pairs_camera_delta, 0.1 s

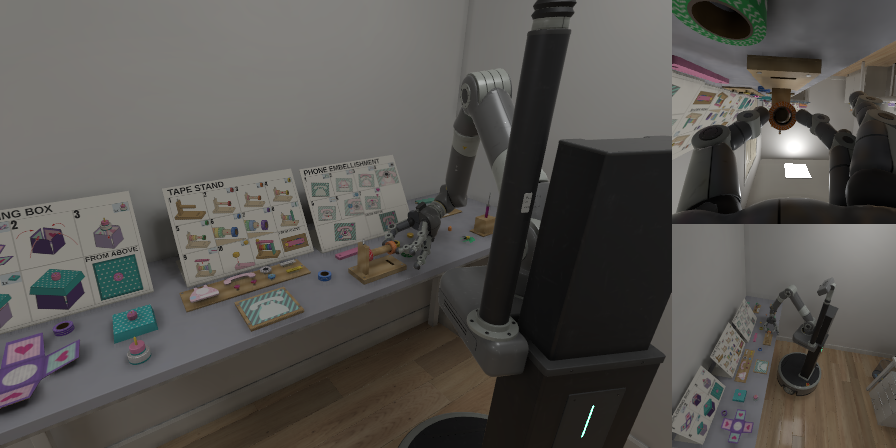R 187 67 1139, -75 59 -29, 55 32 -78, 35, tips 0 -32 176, 30 94 177, 0 26 178, -30 94 176. Base. Camera 583, -1 -92 -39

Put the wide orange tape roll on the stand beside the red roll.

position x=-11 y=+2 z=-5 grip=-15 thumb thumb_x=+0 thumb_y=+6 thumb_z=-1 index index_x=+0 index_y=+0 index_z=+0 middle middle_x=+0 middle_y=-8 middle_z=-2 ring ring_x=+0 ring_y=+0 ring_z=+0
